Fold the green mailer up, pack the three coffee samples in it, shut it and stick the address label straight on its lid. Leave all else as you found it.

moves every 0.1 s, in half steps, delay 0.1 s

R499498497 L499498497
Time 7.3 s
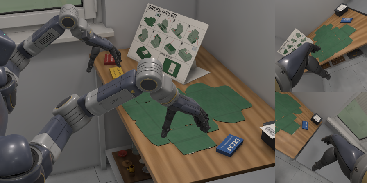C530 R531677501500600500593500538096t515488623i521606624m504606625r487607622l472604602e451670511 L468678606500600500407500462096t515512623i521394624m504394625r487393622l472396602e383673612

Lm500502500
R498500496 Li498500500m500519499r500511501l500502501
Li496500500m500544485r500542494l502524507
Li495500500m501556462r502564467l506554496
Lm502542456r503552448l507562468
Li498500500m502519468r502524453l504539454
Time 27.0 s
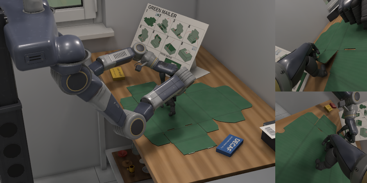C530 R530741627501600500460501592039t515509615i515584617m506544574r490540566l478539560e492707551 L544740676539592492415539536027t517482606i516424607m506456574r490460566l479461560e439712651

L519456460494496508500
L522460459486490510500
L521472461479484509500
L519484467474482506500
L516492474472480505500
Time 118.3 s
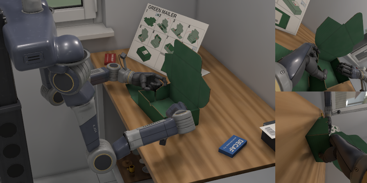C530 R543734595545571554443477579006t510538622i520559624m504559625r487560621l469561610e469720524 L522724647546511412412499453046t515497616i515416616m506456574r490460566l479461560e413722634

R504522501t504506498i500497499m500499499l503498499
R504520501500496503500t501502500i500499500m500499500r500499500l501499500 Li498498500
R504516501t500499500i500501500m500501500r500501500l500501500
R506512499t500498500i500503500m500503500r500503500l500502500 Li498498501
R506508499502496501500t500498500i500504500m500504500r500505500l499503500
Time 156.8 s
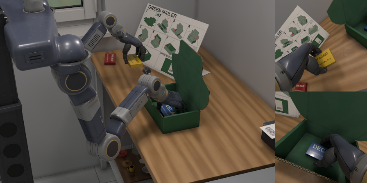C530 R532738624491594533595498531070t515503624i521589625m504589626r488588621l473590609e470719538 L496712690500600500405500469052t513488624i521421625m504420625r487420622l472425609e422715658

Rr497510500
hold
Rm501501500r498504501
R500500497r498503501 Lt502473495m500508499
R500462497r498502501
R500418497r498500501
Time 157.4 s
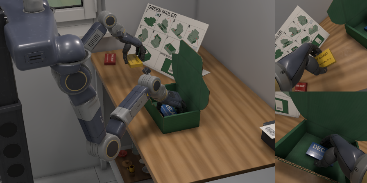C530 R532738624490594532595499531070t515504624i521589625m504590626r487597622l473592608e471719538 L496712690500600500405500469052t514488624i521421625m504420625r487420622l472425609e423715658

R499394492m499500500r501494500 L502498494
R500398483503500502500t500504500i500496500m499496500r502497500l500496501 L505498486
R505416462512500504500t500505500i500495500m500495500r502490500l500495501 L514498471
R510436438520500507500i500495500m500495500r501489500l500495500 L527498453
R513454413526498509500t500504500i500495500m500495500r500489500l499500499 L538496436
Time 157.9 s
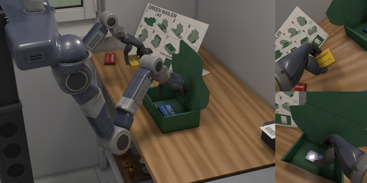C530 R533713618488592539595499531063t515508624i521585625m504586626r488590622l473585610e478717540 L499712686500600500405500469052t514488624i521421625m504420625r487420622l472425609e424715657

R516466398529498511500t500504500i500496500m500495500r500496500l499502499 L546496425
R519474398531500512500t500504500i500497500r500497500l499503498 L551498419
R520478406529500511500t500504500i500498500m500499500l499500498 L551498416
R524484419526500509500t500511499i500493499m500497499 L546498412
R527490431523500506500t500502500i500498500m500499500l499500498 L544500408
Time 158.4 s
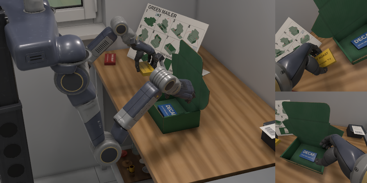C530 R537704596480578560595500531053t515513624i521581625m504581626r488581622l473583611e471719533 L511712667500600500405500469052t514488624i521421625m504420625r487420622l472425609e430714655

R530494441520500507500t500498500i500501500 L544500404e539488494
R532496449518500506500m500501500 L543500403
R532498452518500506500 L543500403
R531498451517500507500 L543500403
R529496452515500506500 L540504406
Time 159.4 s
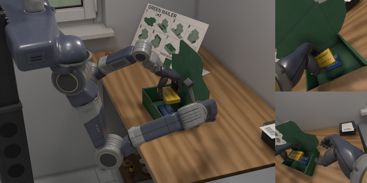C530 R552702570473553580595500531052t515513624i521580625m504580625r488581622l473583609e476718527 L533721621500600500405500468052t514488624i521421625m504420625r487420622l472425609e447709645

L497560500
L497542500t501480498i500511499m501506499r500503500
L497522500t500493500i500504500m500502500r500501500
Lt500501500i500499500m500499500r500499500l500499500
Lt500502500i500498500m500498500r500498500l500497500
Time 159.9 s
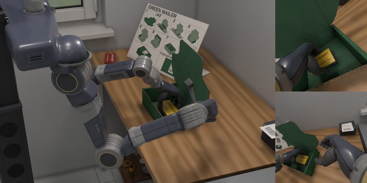C530 R552702570473553580595500531052t515513624i521580625m504580625r488581622l473583609e477717527 L533735620501600500405500469054t514489625i521421626m504420626r487420622l472425609e441713643

Lt500503500i500496500m500496500r500496500l500496500
Lt500504500i500496500m500496500r500495500l500495500
Lt500506500i500492500m500492500r500492500l500487500
Lt501504500m500494500
hold
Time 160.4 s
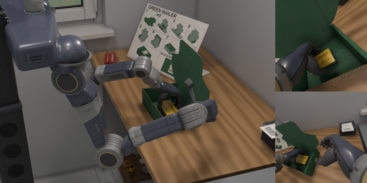C530 R552702570473553580595500531052t515513624i521580625m504580625r488581622l473583609e477717527 L533735620500600500405500469067t514495625i521413626m504413626r487413622l472413610e441713643

L499498502l501498499
hold
Ll500498499
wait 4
R496498502 L496498502
hold
hold
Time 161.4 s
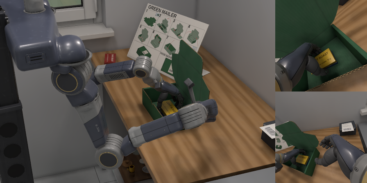C530 R552702570473553580595500531052t515513624i521580625m504580625r488581622l473583609e476718527 L533735621500600500405500469070t515496625i521411626m504411626r487410622l473412609e441713643

hold
L499454502
L498412503e541472515
L493406510
L485422521502502501500t500504500i500495500m500495500r500495500l499494498
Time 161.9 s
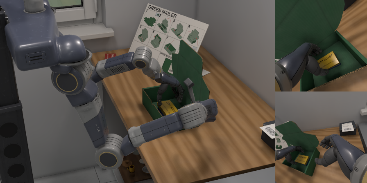C530 R552702570473553580595500531052t515513624i521580625m504580625r488581622l473583609e476717527 L532721622501600500405501469070t515496625i521411626m504411625r487410622l473412609e446709645

L475446541502504501500
L467470563502504501500l499493498
L457488580502504501500
L451500588504506501500t500501500
L452504591504506501500
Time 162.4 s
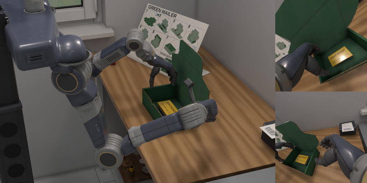C530 R552702570473553580595500532052t515513624i521580625m504580625r488581622l473583609e476717527 L524713637500600502404501472079t515500625i521406626m504406625r487406622l472405607e443710649

L452506591502506501500
L452506591502506501500
L452506591504506501500
L450504590504506501500e461508514
L450504590504506501500e464506516
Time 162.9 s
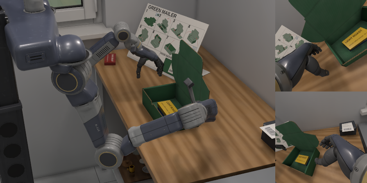C530 R552702571473553580595500532052t515513624i521580625m504580625r488581622l473583609e476717527 L510715665500600505402501478080t515501625i521406626m504406625r487405622l472405607e427715653

L452506591504506501500
L452506591502506501500
L452504591502506501500
L450504590504506501500
L450504590504506501500
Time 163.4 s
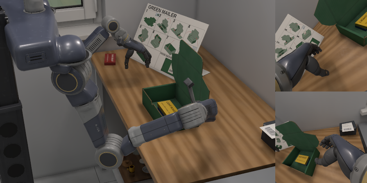C530 R552701571473553580595500531052t515513624i521580625m504580625r488581622l473583609e476718527 L498717688500600507401501484080t515501625i521406626m504406625r487405622l472405607e421716656

L452504591504506501500
L452506591504506501500
L452506591
L450504590503504500500
L450504590504506501500
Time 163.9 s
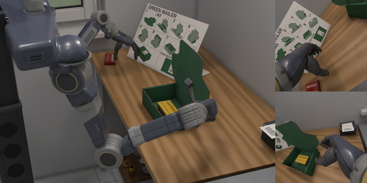C530 R552701571473553580595500531052t515513624i521580625m504580625r488581622l473583609e476718527 L485718713500599511401501489080t515501625i521406626m504406625r487405622l472405607e417714663

L450504590504506501500
L453504589504506501500
R498498499 L453504589504506501500e483468547
L451504588504506501500
L450504590504506501500
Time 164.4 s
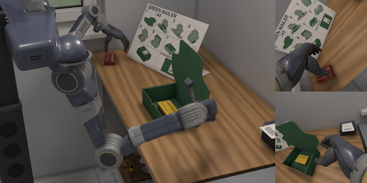C530 R552701571473553580595500531052t515513624i521580625m504580625r488581622l473583609e476718527 L472720739500599514400500495080t515501625i521406626m504406625r487405622l472405607e414707674

L455504583503506500500
L471500551
hold
hold
hold
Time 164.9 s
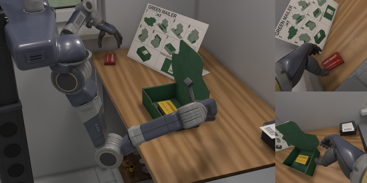C530 R552701571473553580595500531052t515513624i521580625m504580625r488581622l473583609e477718527 L465721753500599515400501499080t515501625i521406626m504406625r487405622l472405607e412699683

hold
hold
L500500497
hold
L501498496
hold
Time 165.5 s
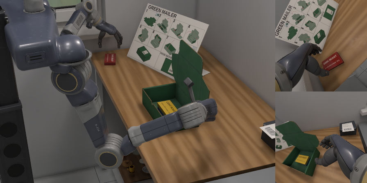C530 R552701571473553580595500531052t515513624i521580625m504580625r488581622l473583609e477718527 L465721753500599515400501498080t515501625i521406626m504406625r487405622l472405607e412699683

hold
hold
L498532496t500497500i500501500m500501500r500501500
L498564496t500491501i500504501m500502500r500503500l500502501
L498568496t500498500i500501500m500501500
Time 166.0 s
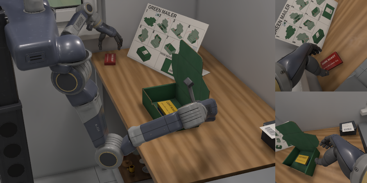C530 R552701571473553580595500531052t515513624i521580625m504580625r488581622l473583609e477718527 L465728752500599515400500498076t515498625i521407626m504407625r487406622l472405607e412701680

L500558497t500488500i500506500m500504499
L500548497t500502499i500500499m500501500
L500538497t500495500i500501500m500503500
L498522499t500506500i500498500m500499501
hold
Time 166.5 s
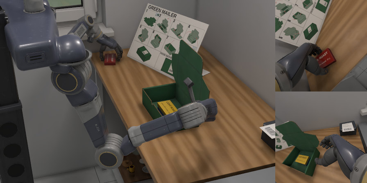C530 R552701571473553580595500531052t515513624i521580625m504580625r488581622l473583609e477718527 L465740752500599515400501498068t515493625i521410626m504410625r487408622l472407608e412704678

Lt500506500m500499500
Lt500498500i500503500m500504500r500503500l500504501
Lt500491500i500511500m500512500r500511500l500511501
Lr500511500l500511501
Lt500490500i500511500m500511500r500511500l500506500
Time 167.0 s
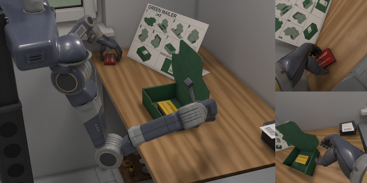C530 R552701571473553580595500531052t515513624i521580625m504580625r488581622l473583609e477717527 L465740752501599516400501498063t515493625i521413626m504416626r487415622l472415609e412704677

Lt500491500i500504500r500505500l500504500
Lt500503500i500505500m500500499r500504500
Lr500500499
Lm500500499
Li500505500
Lt500501499
L497504498500500503500
Li500505500
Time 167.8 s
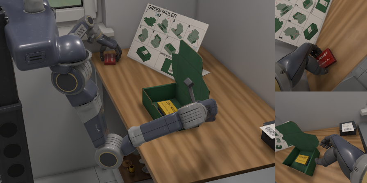C530 R552701571473553580595500531052t515513624i521580625m504580625r488581622l473583609e477718527 L465740752501599516400501498059t515493625i521419626m504420625r487421621l472421609e412704677

Lt501492500i500504499m500502500
Lt501479498i500511498m500506499r500502500
Lt502467495i500517497m500510498r500504500l500504500
Lt502467494i500518497m500511498
Lt502467493i500520496m500513497r501505500l500505500
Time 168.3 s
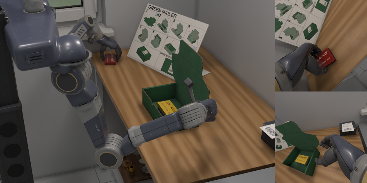C530 R552701571473553580595500531052t515513624i521580625m504580625r488581622l473583609e477718527 L465740752501599516400501498053t515489624i521421625m504421625r487421621l472421609e412704677

Li500521497
Li500520497
Lt501469494
Lt500471494i500517497m501512498
L496496495t500474496i500516498m501511498
L500460480t500476496i500514498m501510498
L504420464t500478497m500509498r500503499
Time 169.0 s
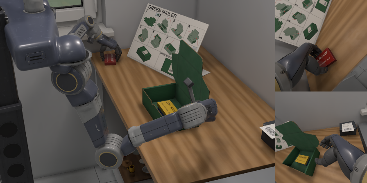C530 R552701571473553580595500531052t515513624i521580625m504580625r488581622l473583609e477718527 L465739751500599515400500498052t516489625i521421625m504422625r488422622l472426609e412705677

L511406451t499479497i500512498
L516418443500498500500m500508498
L527442431498496499500r500502500
L538466419497496500500t500477496i500512498
L547480411499494502500t500476496i500513498m500508498
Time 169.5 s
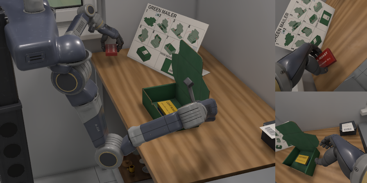C530 R552701571473553580595500532052t515513624i521580625m504580625r488581622l473583609e477718527 L469720738500599516400501497052t515490624i521422625m504422625r488422621l472426609e413707674

L550488406500494500500t500475496m500509498r500503500e506526460
L550494403500494500500t500474496i499514498
L550494403500494500500t501473496
L550494403498494499500
L550494403498494499500i500514498r500504499
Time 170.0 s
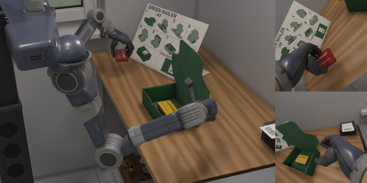C530 R552701571473553580595500531052t515513624i521580625m504580625r488581622l473583609e477717527 L484717710499599516400500490052t515489624i520422625m504422625r487422622l472426609e416715661

L550494403500494500500
L550494403500492500500
L550494403500492500500
L549494405500494500500
L550494406498494499500
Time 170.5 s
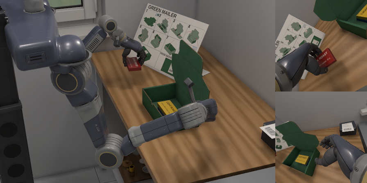C530 R552701571473553580595500531052t515513624i521580625m504580625r488581622l473583609e477717527 L497716686498599516401500484052t515489624i521422625m504422625r487423621l472426609e420716655

L552494404498494499500
L550494403500494500500t500474496m501509498r501503500e539488501
L549494405500494500500e545486503
L549494405500494500500e551484497
L549494405500494500500
